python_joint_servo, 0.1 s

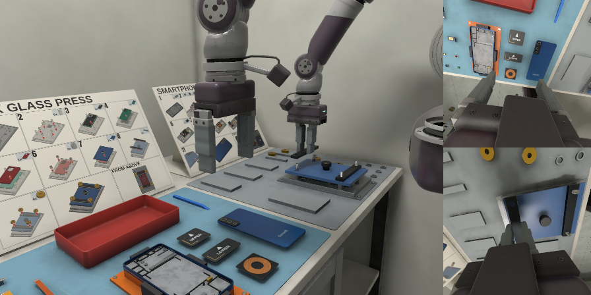R joints -12 21 43 85 0 32 101, 443 -110 87, 1 0 -100, -100 -1 -1, 19. L joints 21 18 9 120 0 32 -20, 369 308 175, 1 0 -100, 2 -100 0, 88. Torso joints 802. Base. Camera 38 686 322, 65 -72 -25, -75 -66 -4
right.servo_j([-0.203, 0.358, 0.743, 1.477, -0.005, 0.550, 1.763])
right.gripper.move(0.019)
left.servo_j([0.369, 0.311, 0.164, 2.096, 0.006, 0.561, -0.355])
left.gripper.move(0.088)
torso.move(0.802)
base.move(0.000, 0.000, 0.000)

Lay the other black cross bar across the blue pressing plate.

right.servo_j([-0.222, 0.359, 0.751, 1.484, 0.004, 0.538, 1.775])
right.gripper.move(0.011)
left.servo_j([0.370, 0.311, 0.164, 2.096, 0.007, 0.560, -0.356])
